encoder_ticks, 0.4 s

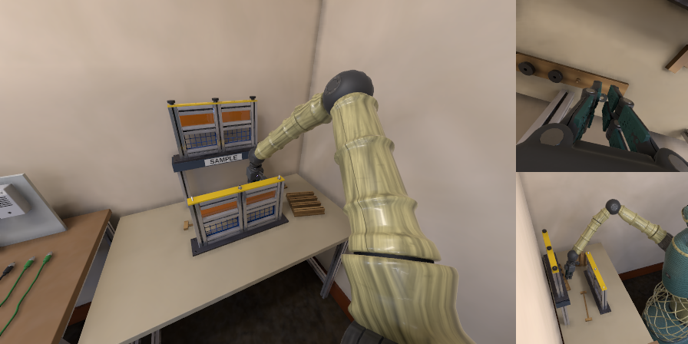R joints 132 32 9 90 133 33 21, 855 -446 101, 26 -3 -97, 7 100 -1, 14. Torso joints 555. Base. Head -31 30. Camera 128 -46 679, 74 -45 -50, -51 -86 0
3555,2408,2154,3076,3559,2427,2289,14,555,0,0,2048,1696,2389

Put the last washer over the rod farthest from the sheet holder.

3636,2347,2159,3161,3572,2441,2366,7,554,0,0,2048,1696,2389
